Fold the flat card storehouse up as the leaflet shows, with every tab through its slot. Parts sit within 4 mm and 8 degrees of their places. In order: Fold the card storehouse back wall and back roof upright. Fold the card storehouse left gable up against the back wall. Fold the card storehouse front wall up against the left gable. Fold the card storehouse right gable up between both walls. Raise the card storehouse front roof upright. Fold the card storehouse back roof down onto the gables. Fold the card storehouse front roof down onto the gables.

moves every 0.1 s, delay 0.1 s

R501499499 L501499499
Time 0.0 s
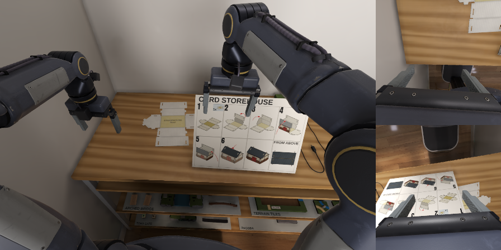C546 R527583343500600500401500511110e548532268 L426608349500600500599500489110e424535272

L502499499500499500500
L507501501500497498500
L515504503501492496500
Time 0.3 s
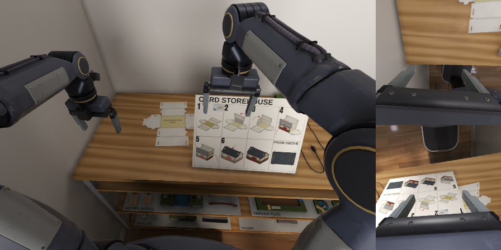C546 R527583343500600500401500511110e548532268 L426608349500600500599500490110e424535273

L524506506501486493500e506500507
L533508508500480490500e509499511
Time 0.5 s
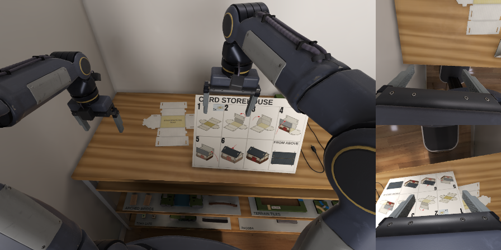C546 R528583343500600500401500511110e548532268 L429609350503600500600497495110e424535273

L541508510498475488500e512499513
L546507511497471487500e514499514
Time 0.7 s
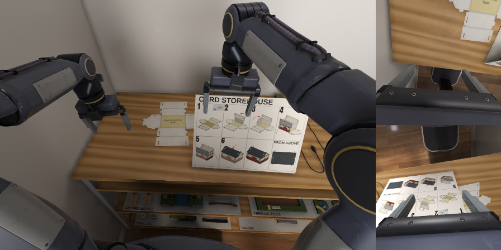C546 R527583343500600500401500511110e548532268 L436610352510600501599490509110e426535275

L551506512496467486500e518499513
L554504513495463486500e521498512
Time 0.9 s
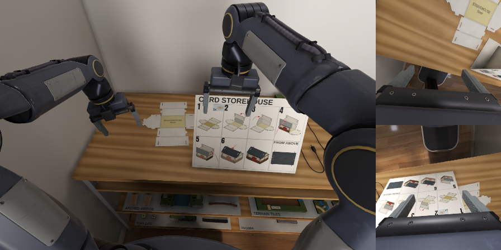C546 R527583343500600500401500511110e548532268 L445612355519598501594482529110e429535278

L552502512493463486500e523498510
L550499512492463486500e524498508
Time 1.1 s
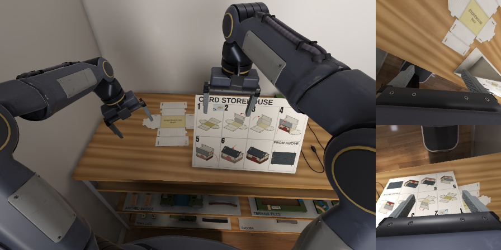C546 R527583343500600500401500511110e548532268 L456613358528596504581474553110e433534280

L545497511492464487500e524498505
L540495510493467488500e524497502
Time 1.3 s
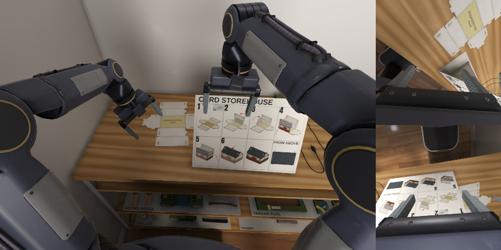C546 R527583343500600500401500511110e548532268 L467614360536593507560471574110e438534282

L534494509494471490500e522498500
L528493507495476491500e518499499
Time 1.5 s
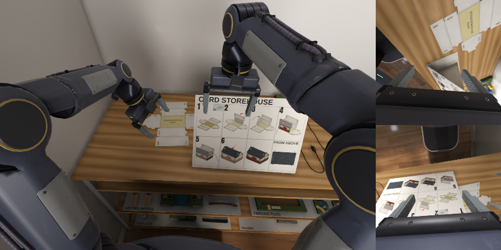C546 R527583343500600500401500511110e548532268 L475613363542590511538472588110e443533282

L521494505496481493500e514499499
L512496503497488495500e509499500
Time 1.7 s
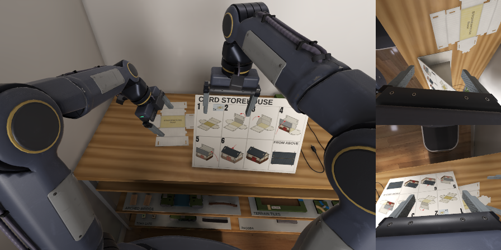C546 R527583343500600500401500511110e548532268 L481611365545588515519474595110e447533282

L506497501499494497500
hold
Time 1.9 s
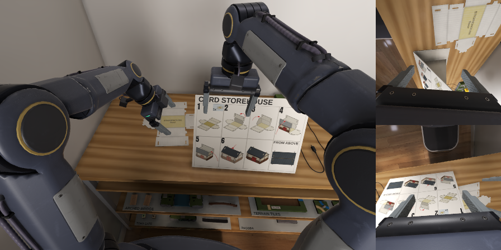C546 R527583343500600500401500511110e548532268 L484611366546587518508476597110e449532282

L500499499500500500500
hold
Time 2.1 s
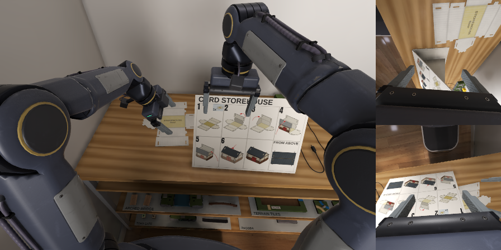C546 R527583343500600500401500511110e548532268 L485610366547586519506476597110e449532282

hold
B501504502
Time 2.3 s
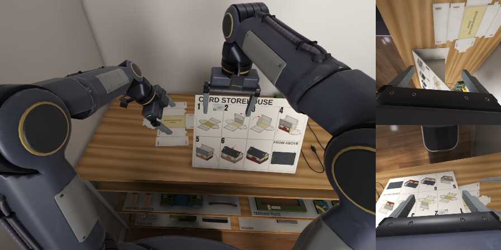C546 R527583343500600500401500511110e548532268 L485611366547586518506476597110e450532282

B504516509
B508532517
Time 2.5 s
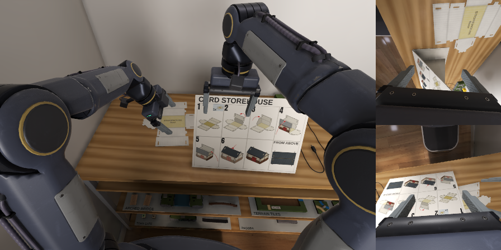C546 R527583343500600500401500511110e548532268 L485610366547586518507476597110e449532282

B511543524
B512547526
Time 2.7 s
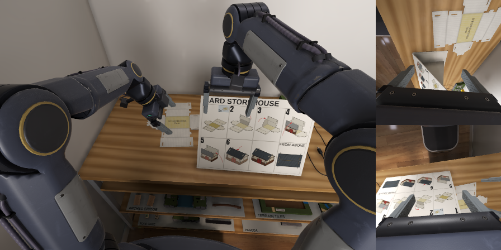C546 R527583344499600500401499511110e546532269 L484610366546587518507476597110e448532283

B511542523
R502499497 B508530516
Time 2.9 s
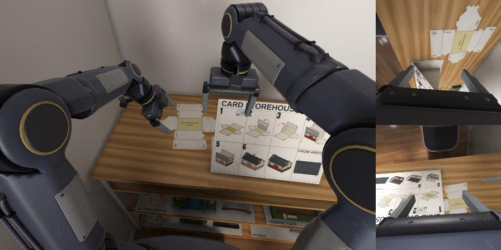C546 R527583343500600500401500511110e548532268 L484611366547586518506476597110e450532282

B504514508
hold
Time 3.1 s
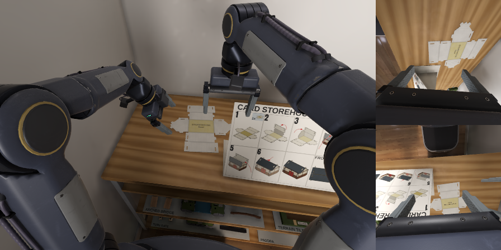C546 R528583343501600500401501511110e550532267 L485611365547586518507476597110e451532281

hold
hold
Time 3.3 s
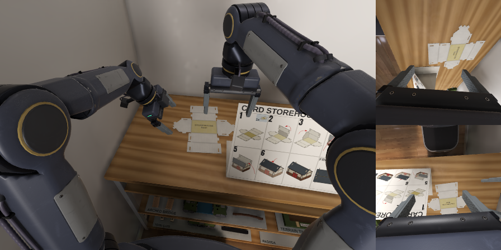C546 R528583343500600500401500511110e549532267 L485610365547586518507476597110e450532281

hold
hold
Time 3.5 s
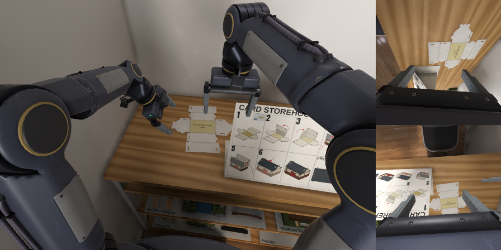C546 R527583343500600500401500511110e548532268 L485610366547586518507476597110e449532282

hold
hold
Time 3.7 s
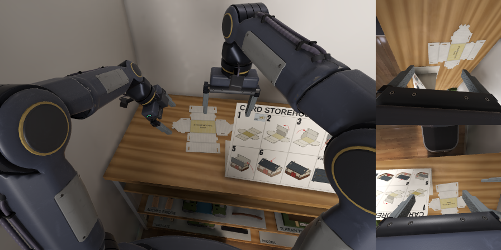C546 R527583343500600500401500511110e548532268 L485611366547586518507476597110e450532282

R502500498500508500460 L511507510500500500460
R503501497500517500460 L523515522500500500460
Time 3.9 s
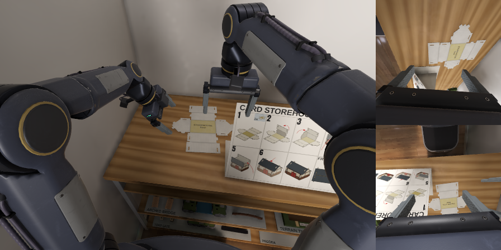C546 R527583343500600500401500511110e548532268 L485611366547586518507476597110e449532282

R504501496499524499460 L533522533500500500460
R505501495499527499500 L536524536
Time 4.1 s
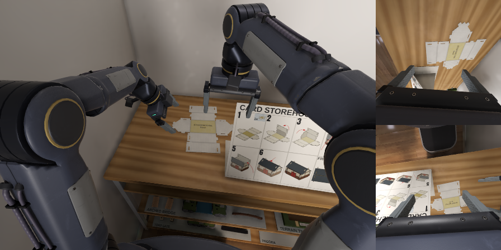C546 R528583343500600500403500523110e548532268 L489614370547586518507476597110e454534287

R505501495500529499500 L537528536501500500460
R505501495500529500465 L537532535501499500460
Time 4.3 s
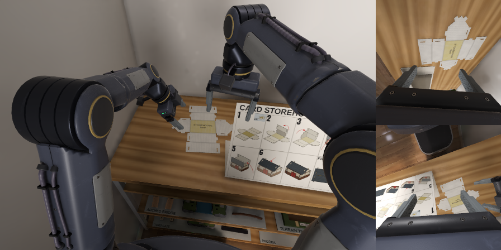C546 R529583342501600499409501541095e547531267 L496619378547587518507477597090e460539295

R505501495499529500500 L534536534501499500460
R504501495499530499500 L532540533501500500460
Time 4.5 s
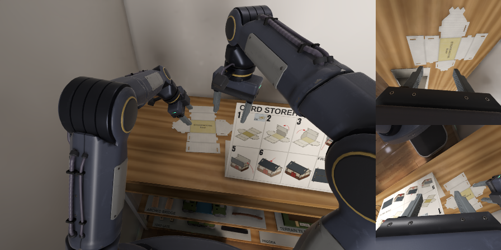C546 R530584341501600499419501559070e547531266 L504625385546587518507476597062e467544303

R504501495499529499500 L530541530501500499460
R504501495500528499500 L527539527501499499467
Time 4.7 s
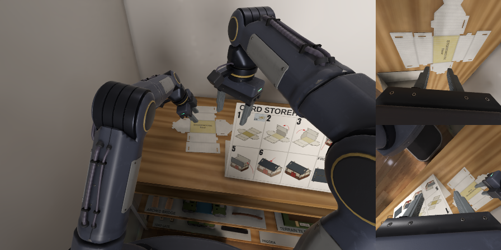C546 R531584341501600498435502576070e546531265 L511634393546587518507476597033e472552311

R504501494500529499500 L523533522
R504501495499530499500e492500497 L517524516
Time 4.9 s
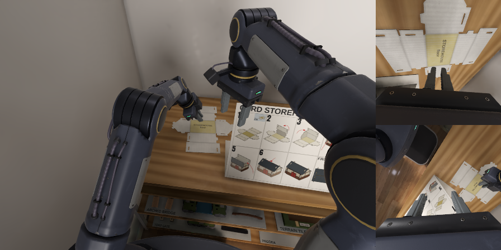C546 R532585340501600497451503587060e545531264 L517643398547587518506476597004e476560317

R504501495499528500500e491500498 L509511508
R504501495500527500500
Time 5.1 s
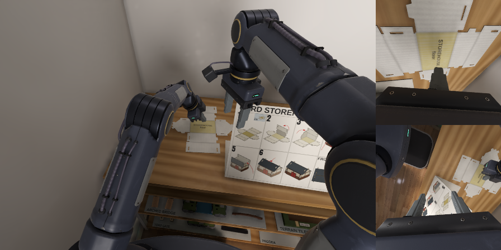C546 R532585339501600496471504596060e544531263 L521648402547587518506476597000e478566321

R503501496500522499500 L500499500
R502501497500517499500
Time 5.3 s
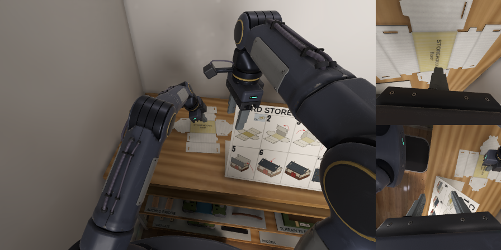C546 R533585338500600496491504599060e543531262 L521650403547586519506476597000e479567321

R501500498500509500500
hold
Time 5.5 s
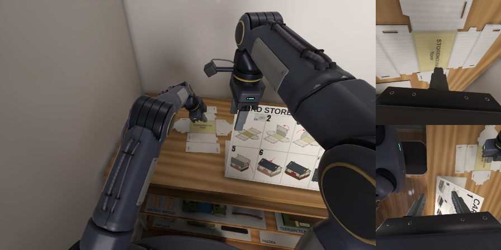C546 R534586338500600496504504600060e542531262 L521650403547586519506476597000e479567321

hold
hold
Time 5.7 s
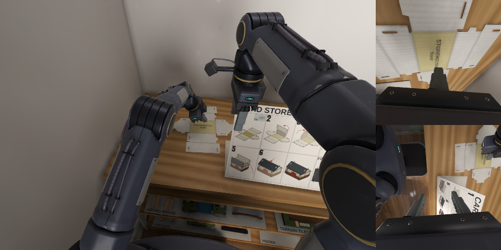C546 R534586338500600496507504600060e542531262 L521650403547586519506476597000e479567321

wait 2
R499499498 L499498498
hold
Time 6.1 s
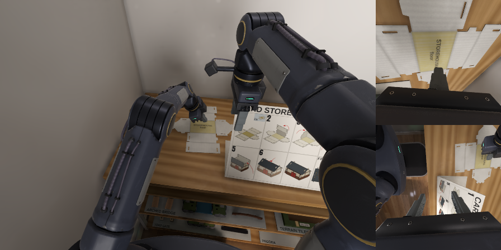C546 R534586338500600496506504600060e542531262 L521650403547586519506476597000e479567321

hold
hold
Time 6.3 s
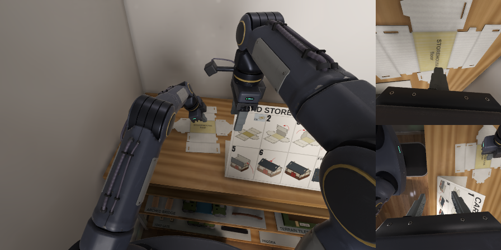C546 R534586337500600496506504600060e542531262 L521649403547586519506476597000e479567321

R497505503 L500512497
R493511509 L499523495
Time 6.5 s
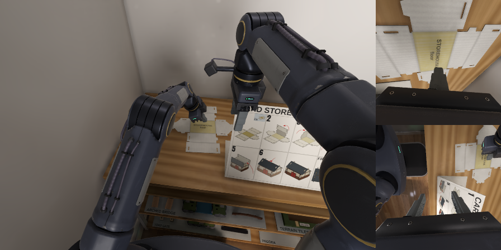C546 R534586338500600496506504600060e542531262 L521650403547586519506475597000e479567321

R490515514 L499525496
R488517516 L499519498
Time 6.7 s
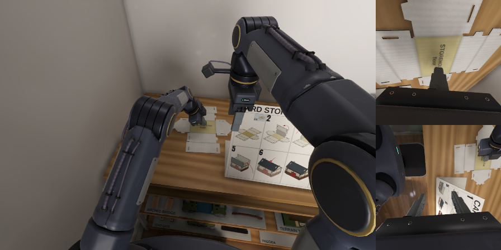C546 R532589340500600496506504600060e541531264 L521655402547586519506476597000e479568322

R488519516 L496510498
R489518516500500500500 L491503497
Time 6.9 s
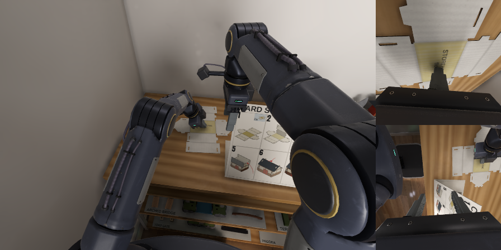C546 R530592344500600496506504600060e538532267 L521659402547586519506475597000e479570323

R488519517 L482502495e495496499
R488518517 L475502494
